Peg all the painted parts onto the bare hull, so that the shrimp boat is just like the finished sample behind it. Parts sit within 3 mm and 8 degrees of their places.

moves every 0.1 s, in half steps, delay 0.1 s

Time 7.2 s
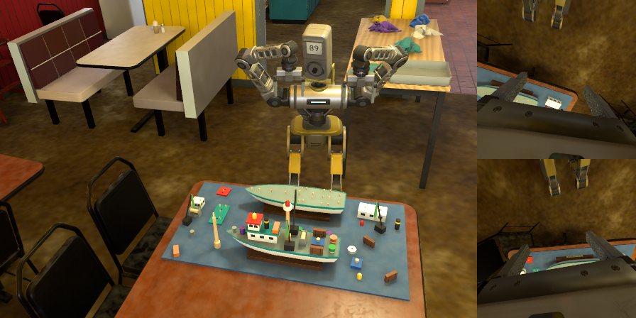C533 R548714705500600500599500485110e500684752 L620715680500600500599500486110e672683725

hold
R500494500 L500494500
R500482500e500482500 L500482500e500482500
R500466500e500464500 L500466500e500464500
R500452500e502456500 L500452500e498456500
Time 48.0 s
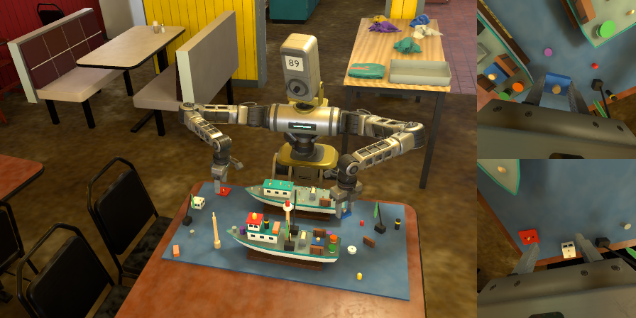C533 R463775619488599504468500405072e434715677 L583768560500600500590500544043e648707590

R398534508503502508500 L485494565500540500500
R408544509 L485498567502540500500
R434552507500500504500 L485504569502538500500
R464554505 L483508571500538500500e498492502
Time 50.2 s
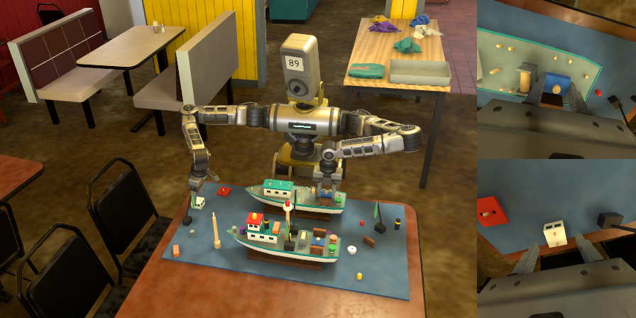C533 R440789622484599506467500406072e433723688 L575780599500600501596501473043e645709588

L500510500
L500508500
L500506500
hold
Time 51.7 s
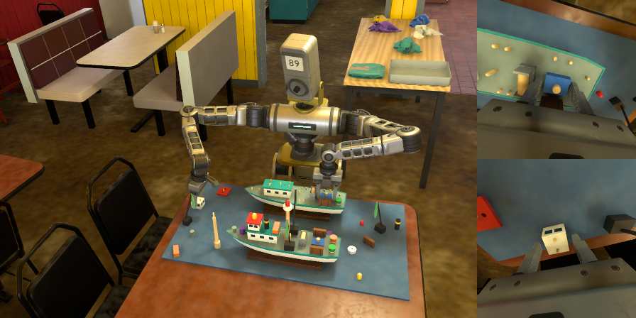C533 R439796622484598506466500406060e433724687 L575781599499600500596501473053e645710588

hold
hold
R500500498500500500460
R500500498500500500460
R500500500500500500460
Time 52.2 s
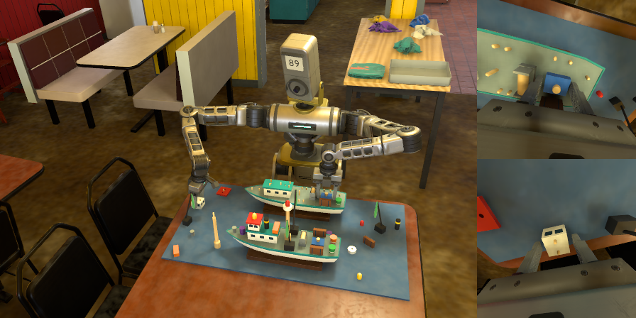C533 R439797622484599506466500406060e433724687 L575781599499600500596501473053e645710588

R498500500500500500490
R506482500500502500490 L502484498502498500500
R518450499500508500490 L506454494502494500500
R536434499500518500500 L509442485500486500500
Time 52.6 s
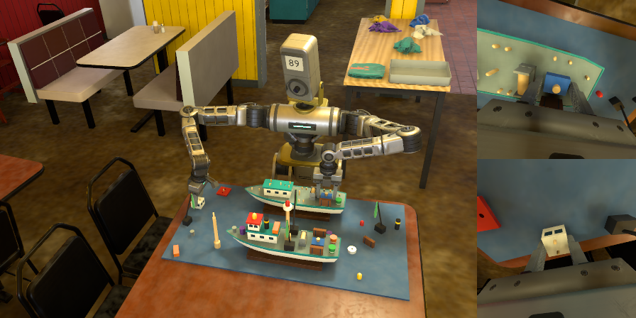C533 R439796622484599506466500406041e433724687 L575780599500600501596501474053e645709588

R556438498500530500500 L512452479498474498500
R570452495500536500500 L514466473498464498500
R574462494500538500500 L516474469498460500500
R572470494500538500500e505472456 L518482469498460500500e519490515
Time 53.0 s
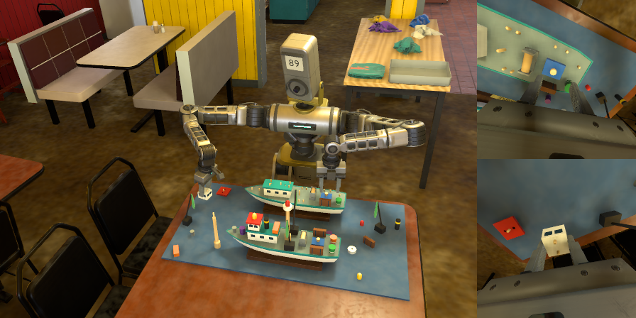C533 R450783621485599508448499415041e433721684 L578770595500600500600500491053e649706591

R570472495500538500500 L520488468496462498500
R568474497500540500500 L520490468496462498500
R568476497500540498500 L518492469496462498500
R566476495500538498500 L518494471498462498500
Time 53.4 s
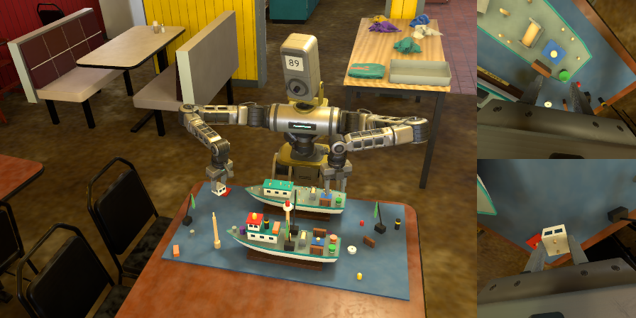C533 R464777620487598512428499430042e434716674 L581767589501600498599500517053e653704594

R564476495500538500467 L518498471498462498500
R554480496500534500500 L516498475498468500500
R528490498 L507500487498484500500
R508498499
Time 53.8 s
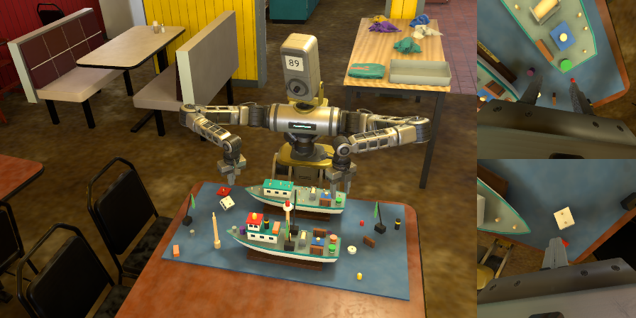C533 R479771619491599515410499456000e437712665 L585766582502600497589499546053e655705595

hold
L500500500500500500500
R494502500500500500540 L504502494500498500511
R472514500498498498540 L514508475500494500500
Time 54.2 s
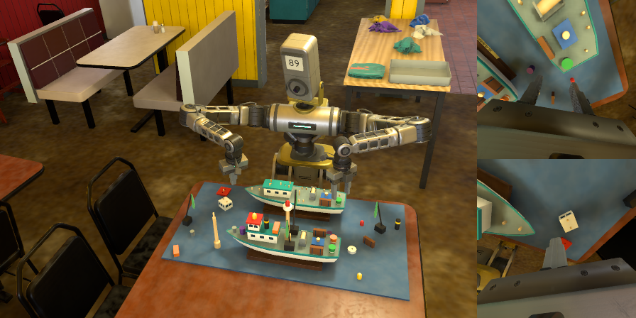C533 R480771619492599515410499457000e437711665 L585766581503600496588500548053e655705595

R454526500496492498540 L525514458500488500500
R456532497490484495520 L525514460498476498500
R466534497485478491500 L522510468498466498500
R480540498483474489500 L518510473498462498500
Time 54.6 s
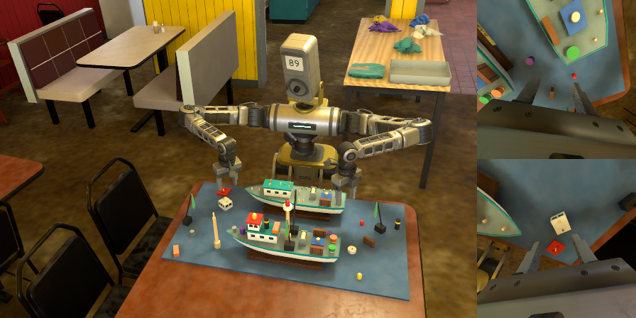C533 R473775619493599512411499454060e434716672 L589768575503600496584499554061e657707596

R494546496485476489500 L516512475498462498500
R500550496491486493500 L514510477498464498500
R500548498 L512508477498464498500
R500530500 L512510479498464496500e494496496
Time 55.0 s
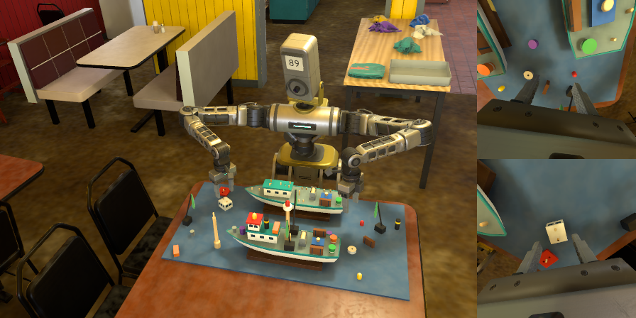C533 R470785618500600500421500439060e433721679 L593770569506600496563499577064e657708596

L515510481498462496500e492494497
L513508481498462498500
R500498500500498500500 L513510481498464498500
L513512481500464498500
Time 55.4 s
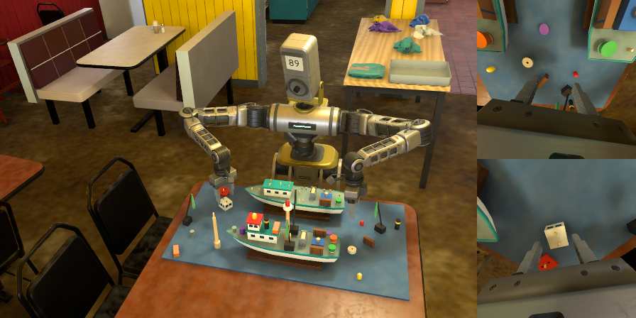C533 R470789618500600500421500439060e433722679 L596772564509600497539500592064e656708595

L513510481500464498500
L513510481500464496500
L513510481500462496500
L513510481500462498500
